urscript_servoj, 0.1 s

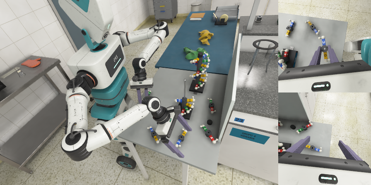R joints 91 60 -96 113 -122 72 69, 552 -292 112, 52 -9 -85, -17 -99 0, 128. L joints 97 14 -100 123 -102 58 32, 295 -94 97, 6 -40 -91, -99 -15 0, 29. Torso joints 383. Base. Camera 575 -639 780, -34 65 -68, 94 29 -20
servoj([1.5799, 1.0419, -1.6691, 1.9777, -2.1247, 1.2544, 1.2126]) # right
rq_move(1) # right
servoj([1.6853, 0.2395, -1.7492, 2.1452, -1.7792, 1.0186, 0.5576]) # left
rq_move(198) # left
set_torso([0.383])
set_base([0.000, 0.000, 0.0000])

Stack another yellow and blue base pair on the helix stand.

servoj([1.7213, 0.2555, -1.7154, 2.1536, -1.7822, 1.0738, 0.7213]) # left
rq_move(215) # left
